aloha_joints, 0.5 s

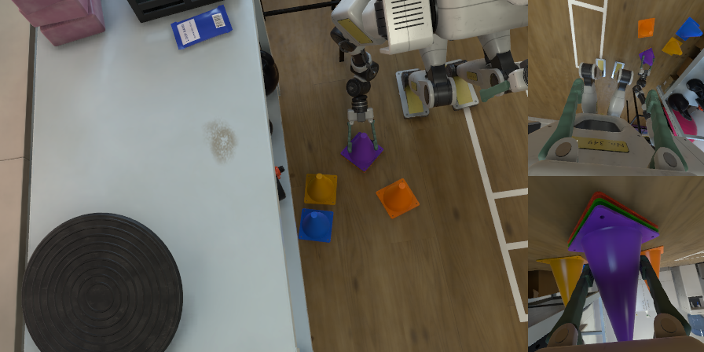R joints 13 15 -39 50 50 26 47, 227 -360 70, 82 -8 -57, 10 100 0, 89. L joints 169 -1 -81 102 -84 48 -160, 421 -40 788, -28 -1 -96, 0 -100 1, 124. Torso joints 30. Camera 1000 -606 2087, -34 -8 -94, 15 98 -14
[2.954, -0.012, -1.410, 1.788, -1.464, 0.840, -2.789, 1.00, 0.231, 0.262, -0.673, 0.876, 0.865, 0.462, 0.823, 0.72, 0.030]

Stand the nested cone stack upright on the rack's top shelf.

[2.954, -0.012, -1.410, 1.788, -1.464, 0.840, -2.789, 1.00, 0.179, 0.420, -0.714, 1.119, 0.739, 0.289, 0.861, 0.65, 0.030]
